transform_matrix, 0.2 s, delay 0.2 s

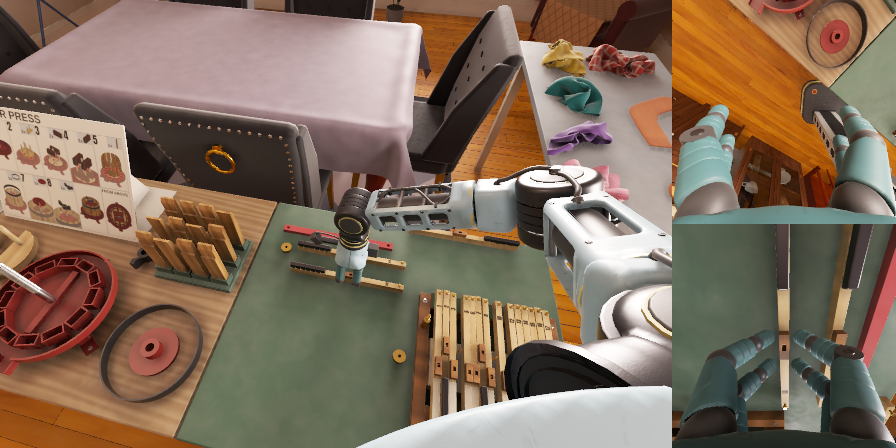R 457 -222 44, 0 0 -100, 80 -61 0, 18, tips 18 -17 131, 19 17 131, -19 16 131, -19 -16 131. L 339 408 371, 0 0 -100, 0 -100 0, 112, tips 19 66 131, 19 -66 131, -19 -66 131, -19 66 131. Base. Camera 121 -30 728, 56 -25 -79, -41 -91 0
right matrix: 0.605 0.796 0.000 0.457 0.796 -0.605 0.001 -0.222 0.001 -0.001 -1.000 0.044; gripper: 0.018; thumb: 0.018 -0.017 0.131; index: 0.019 0.017 0.131; middle: -0.019 0.016 0.131; ring: -0.019 -0.016 0.131
left matrix: 1.000 0.000 -0.002 0.339 0.000 -1.000 0.000 0.408 -0.002 0.000 -1.000 0.371; gripper: 0.112; thumb: 0.019 0.066 0.131; index: 0.019 -0.066 0.131; middle: -0.019 -0.066 0.131; ring: -0.019 0.066 0.131
base: 0.000 0.000 0.000

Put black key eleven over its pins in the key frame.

right matrix: 0.605 0.796 0.000 0.457 0.796 -0.605 0.001 -0.221 0.001 0.000 -1.000 0.033; gripper: 0.006; thumb: 0.018 -0.011 0.131; index: 0.019 0.009 0.131; middle: -0.019 0.009 0.131; ring: -0.019 -0.010 0.131
left matrix: 1.000 0.000 -0.002 0.339 0.000 -1.000 0.001 0.408 -0.002 -0.001 -1.000 0.371
